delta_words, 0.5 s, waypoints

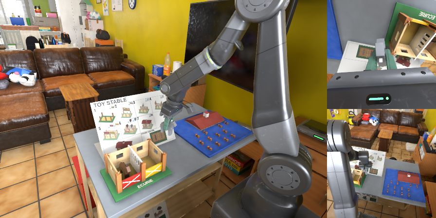R 42 431 703, -15 98 12, -59 0 -81, 19. Base. Camera 1383, 3 44 90, 100 -6 0

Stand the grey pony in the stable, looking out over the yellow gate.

R left 92 down 38 near 72 cw 18 close 5 B500500500
